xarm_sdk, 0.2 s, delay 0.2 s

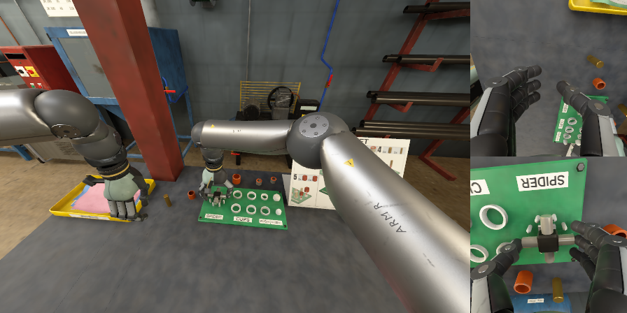R 554 128 39, 0 1 -100, 0 100 1, 74, tips 0 -47 145, 23 40 146, 0 45 147, -23 39 147. L 388 318 155, 0 0 -100, 100 1 0, 23, tips 0 21 145, 23 -19 146, 0 -19 146, -23 -19 146. Base. Head 6 37. Camera 141 11 560, 79 8 -61, 10 -100 0
right.set_servo_cartesian([554.4, 127.8, 39.2, 179.6, -0.2, 179.8])
right.set_gripper_position(501)
right.move_thumb(0.0, -47.4, 144.9)
right.move_index(23.0, 39.6, 146.5)
right.move_middle(0.0, 44.6, 146.6)
right.move_ring(-23.0, 39.4, 146.7)
left.set_servo_cartesian([388.1, 318.1, 155.0, 179.8, 0.1, 90.5])
left.set_gripper_position(152)
left.move_thumb(0.0, 21.1, 145.0)
left.move_index(23.0, -19.1, 146.5)
left.move_middle(0.0, -19.2, 146.0)
left.move_ring(-23.0, -19.2, 146.3)
base.move(0.0, 0.0, 0.0)
head.move(5.6, 37.3)

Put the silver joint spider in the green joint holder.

right.set_servo_cartesian([553.9, 128.0, 37.3, 179.6, -0.1, 179.8])
right.set_gripper_position(401)
right.move_thumb(0.0, -44.1, 144.9)
right.move_index(23.0, 39.2, 146.4)
right.move_middle(0.0, 38.9, 146.5)
right.move_ring(-23.0, 39.7, 146.7)
left.set_servo_cartesian([388.1, 318.2, 155.0, 179.8, 0.1, 90.5])
left.set_gripper_position(156)
left.move_thumb(0.0, 21.4, 144.9)
left.move_index(23.0, -18.4, 146.5)
left.move_middle(0.0, -19.3, 146.0)
left.move_ring(-23.0, -19.3, 146.3)
base.move(0.0, 0.2, 0.0)
